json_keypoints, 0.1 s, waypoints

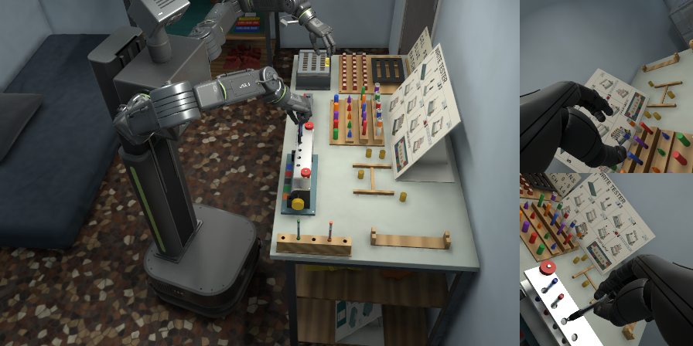R 469 28 280, 2 2 -100, 81 58 3, 0, tips 12 33 104, 20 47 106, 5 45 104, -9 34 52, -18 33 47. L 438 375 293, 31 -15 -94, -85 40 -34, 41, tips 12 -13 104, 20 -66 105, 5 -66 105, -8 -34 55, -18 -33 50. Base. Camera 831 -978 1190, -31 62 -72, 92 38 -7
{"right": {"points": [466.7, 24.8, 400.1, 460.6, 21.7, 279.9, 477.2, 33.5, 280.5], "thumb": [12.5, 32.9, 104.0], "index": [20.1, 47.1, 105.5], "middle": [4.9, 44.8, 104.5], "ring": [-8.5, 33.8, 51.9], "little": [-18.4, 33.1, 46.6]}, "left": {"points": [401.4, 392.8, 405.6, 412.6, 387.3, 282.4, 464.4, 363.3, 303.1], "thumb": [12.2, -12.8, 104.3], "index": [20.0, -66.1, 105.1], "middle": [5.2, -66.2, 105.0], "ring": [-8.1, -33.8, 55.5], "little": [-18.0, -33.1, 50.3]}, "base": [0.0, 0.0, 0.000]}

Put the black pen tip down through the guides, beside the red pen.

{"right": {"points": [465.6, 23.8, 382.0, 459.5, 21.0, 261.7, 475.8, 32.6, 262.3], "thumb": [12.7, 36.0, 103.0], "index": [19.4, 44.0, 104.1], "middle": [4.9, 43.7, 103.9], "ring": [-8.6, 33.9, 51.8], "little": [-18.1, 33.1, 46.4]}, "left": {"points": [402.0, 391.7, 406.0, 412.7, 387.1, 282.8, 464.3, 362.3, 303.1], "thumb": [11.7, -12.4, 104.5], "index": [20.7, -66.5, 105.2], "middle": [5.2, -66.1, 105.0], "ring": [-8.1, -33.8, 55.2], "little": [-17.8, -33.2, 50.3]}}
